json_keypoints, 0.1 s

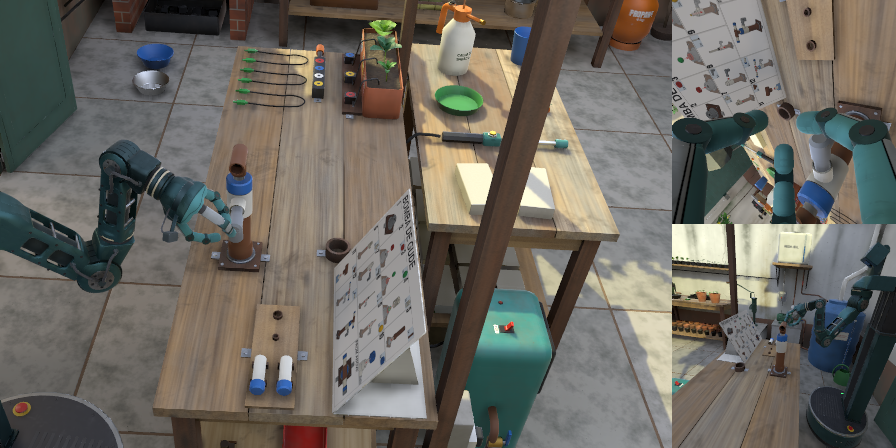R 525 165 265, 61 22 -76, -69 61 -38, 29, tips 0 -25 151, 19 11 150, -19 11 150. Base. Camera 813 -929 1253, -4 76 -65, 99 11 7
{"arm": {"points": [451.5, 138.7, 355.9, 541.8, 150.4, 274.1, 507.9, 180.2, 255.5], "thumb": [0.0, -24.8, 150.9], "index": [18.7, 10.8, 150.0], "middle": [-18.9, 10.9, 150.2]}, "base": [0.0, 0.0, 0.000]}

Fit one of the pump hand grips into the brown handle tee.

{"arm": {"points": [478.6, 95.6, 324.4, 568.8, 91.2, 239.6, 533.0, 137.6, 221.4], "thumb": [0.0, -28.6, 152.3], "index": [24.9, 14.5, 152.2], "middle": [-25.3, 14.7, 152.1]}}
